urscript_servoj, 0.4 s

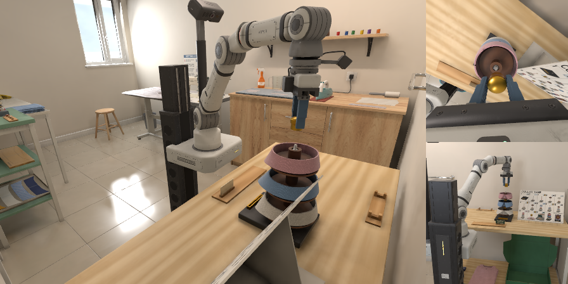R joints 29 34 54 0 92 -61, 604 -305 327, -1 0 -100, 53 -85 -1, 35. Torso joints 404. Base. Camera 774 -897 500, -56 74 -36, 80 59 -3
servoj([0.5103, 0.5976, 0.9482, -0.0032, 1.6038, -1.0726])
rq_move(174)
set_torso([0.404])
set_base([0.000, 0.000, 0.0000])

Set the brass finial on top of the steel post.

servoj([0.5035, 0.5854, 1.0389, -0.0033, 1.5253, -1.0648])
rq_move(255)
set_base([0.000, 0.000, 0.0002])
